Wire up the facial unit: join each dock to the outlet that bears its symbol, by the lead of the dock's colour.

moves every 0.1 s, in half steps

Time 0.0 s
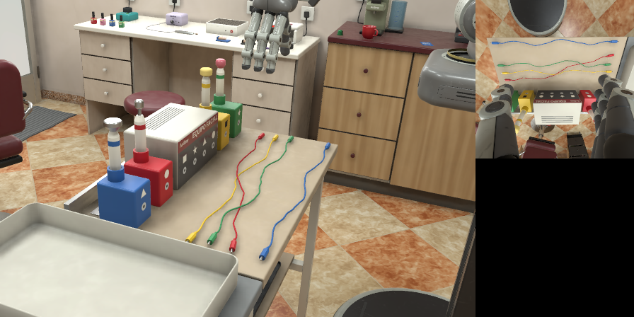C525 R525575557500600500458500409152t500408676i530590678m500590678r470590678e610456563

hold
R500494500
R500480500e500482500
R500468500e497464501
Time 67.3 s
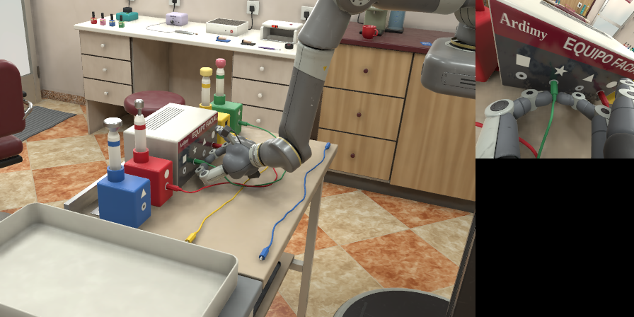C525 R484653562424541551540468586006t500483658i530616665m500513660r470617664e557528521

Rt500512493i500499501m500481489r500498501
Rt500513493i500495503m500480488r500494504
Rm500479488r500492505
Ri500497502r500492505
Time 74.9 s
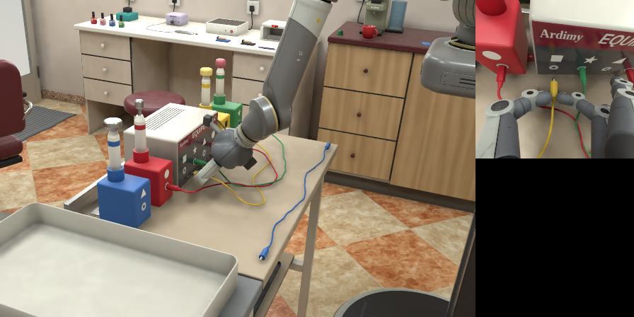C525 R485651544446576537544488589006t500483658i530608670m500513660r470605671e560508526

Rt500511493i500495503m500484491r500492504
Rr500492504
Ri500495502r500494503
hold
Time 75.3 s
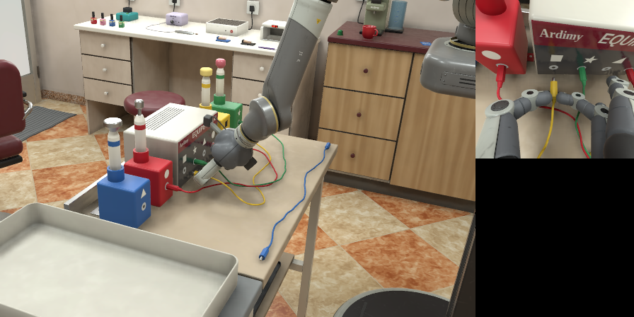C525 R485651544446576537544488589006t500483658i530602673m500513660r470597675e560508526

hold
R486498507i500495502
R475498514
R476500512
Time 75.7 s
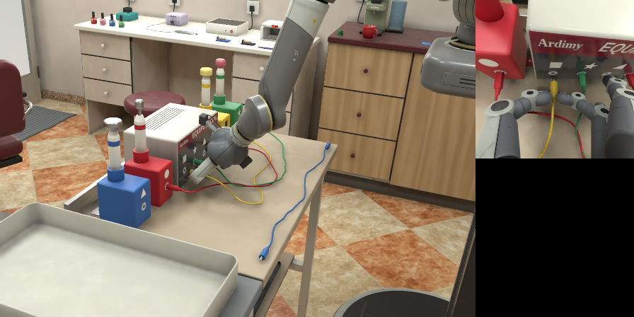C525 R482651546446576537544488589006t500483658i530596675m500513660r470595676e559508527

R484500507
R490498503
R493498501
R494500504500502500500
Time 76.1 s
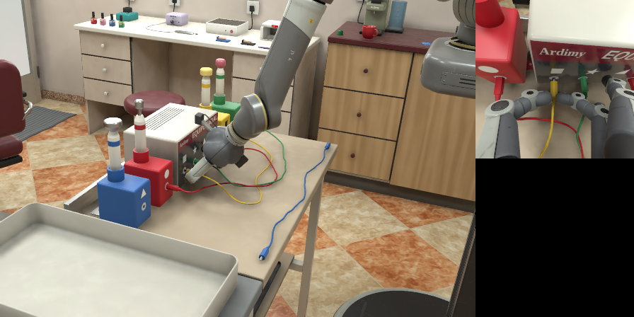C525 R480651546446576537544488589006t500483658i530595676m500513660r470595676e558509528

R495500507500504500500t500512493m500482490
R493498506t500514491m500479487
R491498507t500516490m500476484
R491500507t500518488m500473481
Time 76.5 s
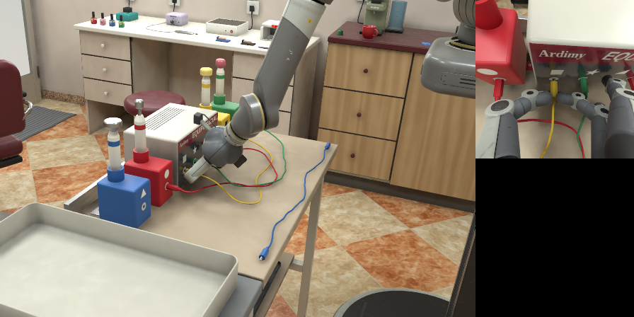C525 R480651547447576538545488588006t500484658i530595676m500513661r470595676e558510528

R490500509t500520486m500470478
Rt500521485m500468475
hold
hold
R495498507t500511493m500482489
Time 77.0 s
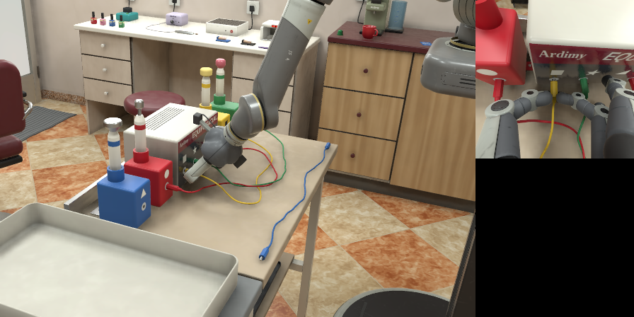C525 R479651547447576538545488588006t500484658i530595676m500513661r470595676e558510528

R500498506501502503500t500500501m500499500
R502502505508500516500t500498500m500501500e497518490
R503506503518496531500t500497500m500503500
R505510498519494538500t500496499m500505500
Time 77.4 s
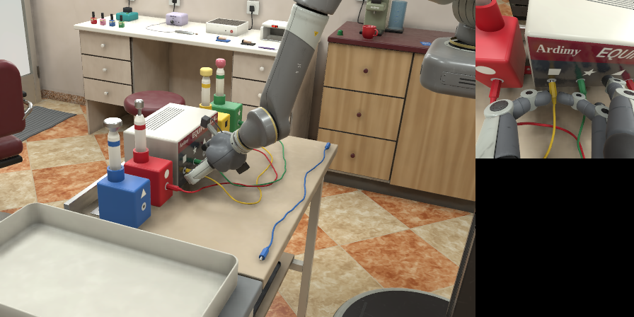C525 R479652548436564543546487588009t500482658i530595676m500514661r470595676e558514525

R504510495519494538500t500496500i500508496m500506500r500508496
R503510497521494539500t500498500i500516491r500517491
R505510498519494538500i500517490m500502499r500517490
R505506498512496524500i500516490r500516489
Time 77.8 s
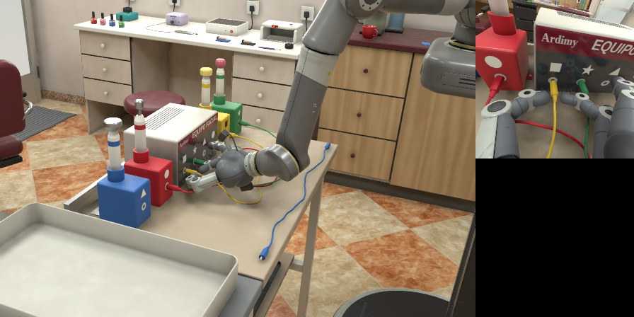C525 R480653547421541546545488588016t500479658i530608669m500519661r470609669e560529514

R503502499504498510500i500513491r500514489
Ri500510492r500512491
Ri500508494
hold
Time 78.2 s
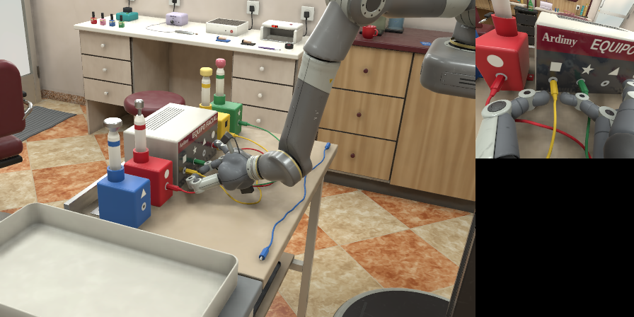C525 R480653547419537546545488588016t500479658i530623658m500519660r470624657e561532512

hold
hold
R501500503502494501500t500505500m500495500r500500499
R503500503501488503500
R504500502501490503500t500505500m500495500
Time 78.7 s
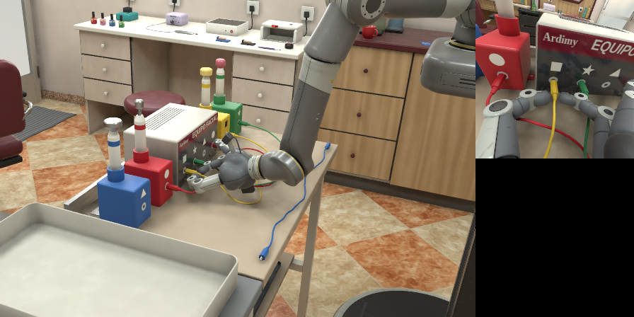C525 R480653547417536543541488590011t500482658i530624657m500516660r470622660e561533512

R500498500500496500500t500504500m500495500
R496496500497504492500t500499500m500495500
R493492501495508487500t500499500m500499500
R488492504497506490500t500508495i500498502m500487492r500503497
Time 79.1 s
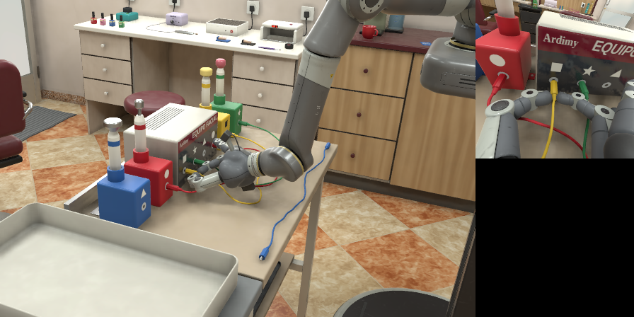C525 R480653547419540543542488590006t500482658i530624657m500512660r470619662e560529513

R483496506t500508496i500496503m500490494r500501499
R480500507t500505498i500495504m500492497r500501499
R477498510t500506498m500492497r500501499
Ri500494504m500490496
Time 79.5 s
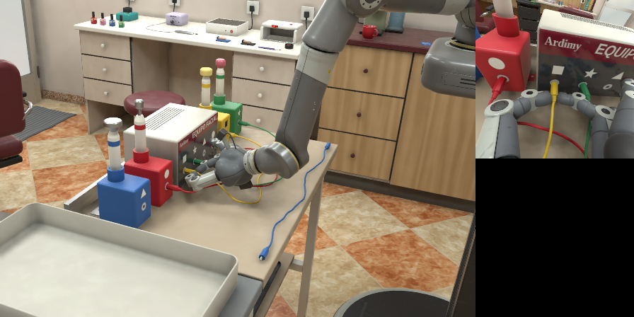C525 R478652547420542544542487590007t500483657i530620661m500513659r470616664e560529514

Rt500506497i500494504r500502498
Rt500507497i500495504m500489495
Ri500497502m500488494r500503498
hold
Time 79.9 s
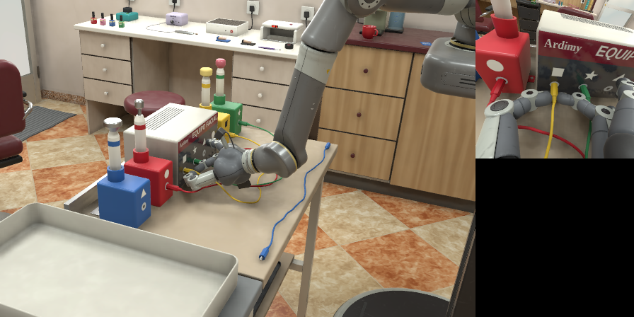C525 R478652547420542544542487590007t500483657i530614665m500513659r470614666e560528515

Rt500508497i500498502m500486494
hold
R493502508t500509496i500498502m500485492r500501499
R492504510
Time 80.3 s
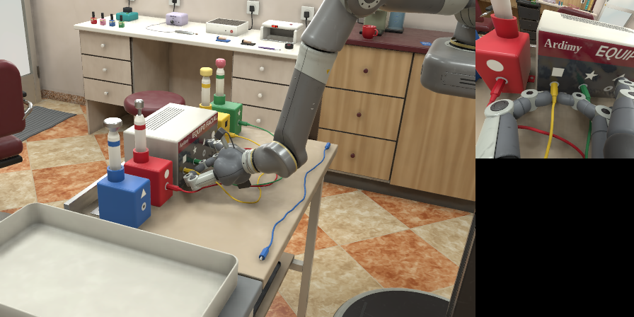C525 R478652547420542544542487590007t500483657i530612667m500513659r470616664e560529515

R491502511t500510495i500499500m500484491
R489500511i500499500m500483491r500501499
Rt500511495i500498501m500482490
hold
Ri500497502m500481489r500502498
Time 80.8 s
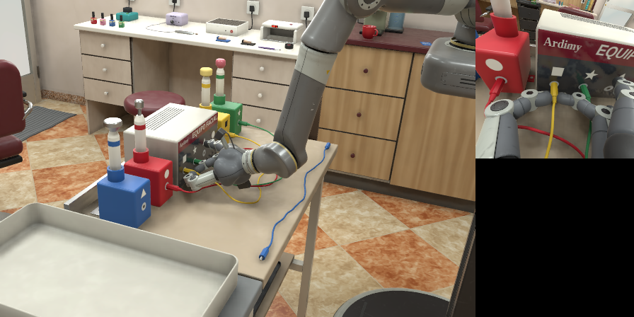C525 R478653548420542543542487590007t500483657i530609668m500513659r470612667e560529515

hold
Rt500512494i500498501m500479488r500503498
hold
Rt500510495i500499501m500483491r500503498
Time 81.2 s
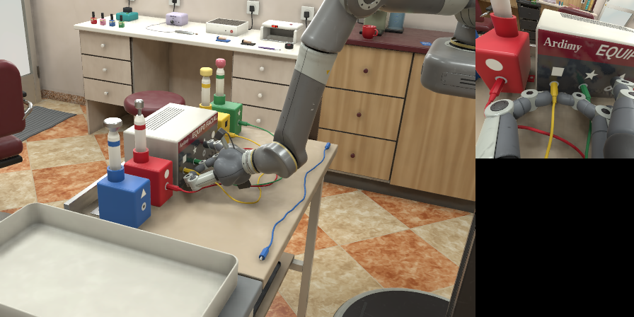C525 R478653548420542543542487590006t500483657i530607670m500513659r470613667e560529515

R493500506t500503499i500501500m500494498r500499501
R499498502499502497500t500499500m500501500r500497502
R508486497495502491500t500498500m500502500r500497502
R516474492493498486500t500496500m500503500
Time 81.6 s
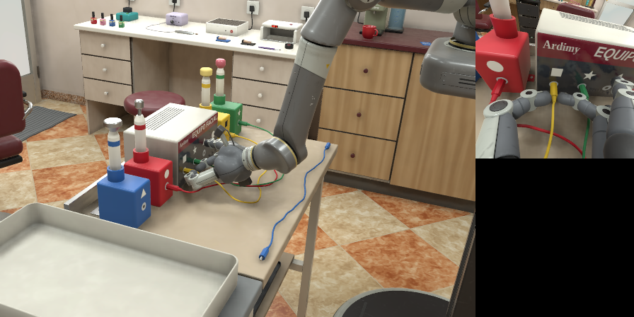C525 R478652547422544543542487590009t500482657i530608670m500514660r470610669e560526515

R537462474492486482500t500495500m500504500r500499501
R552456457493474480500t500497500i500507495m500505500r500507495
R554460447495464485500t500498500i500512491r500510492
R551470443497454490500i500513490r500511491
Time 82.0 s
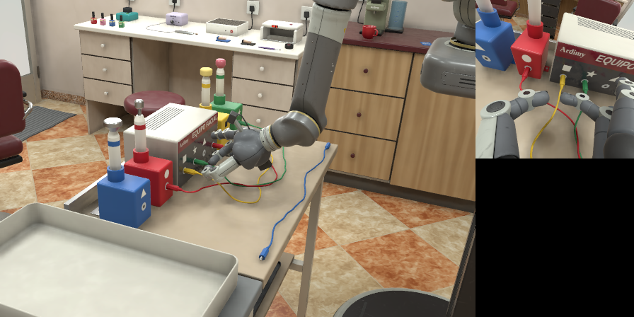C525 R488643539422556527524487596017t500478657i530613666m500519659r470615665e563508519

R550480441498450495500t500499501i500510492m500501501r500509493
R550486436500450496500i500506495r500509492
R555488429500448496500r500505496
R557490424499448493500i500502498r500503497
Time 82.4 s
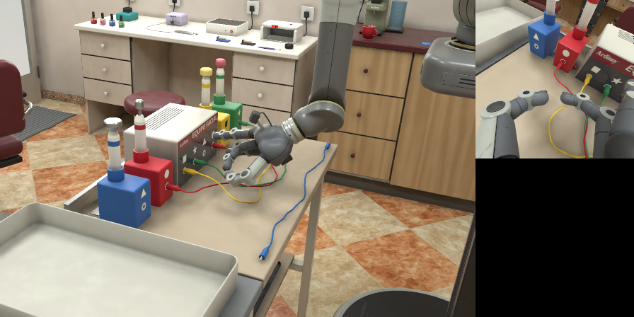C525 R501639522420560493481487597019t500477658i530623658m500520660r470624658e564500524

R561494419500448489500
R565496414503450488500
R567500411505450487500e517476490
R565506410507450488500e518478482
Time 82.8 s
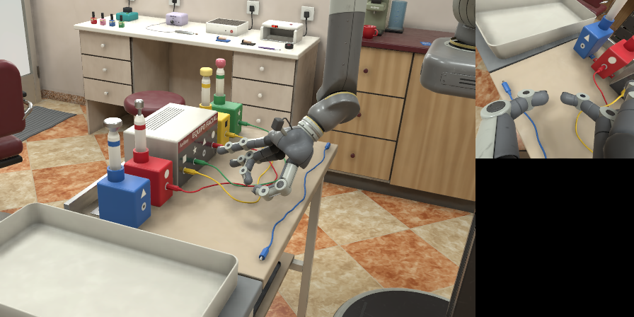C525 R515639502433567467446487583019t500477658i530624657m500520660r470624657e566494524

R556514411507452488500e513492479
R547524418509454489500e506502479
R531534429508458490500e499516482
R517542442507466492500
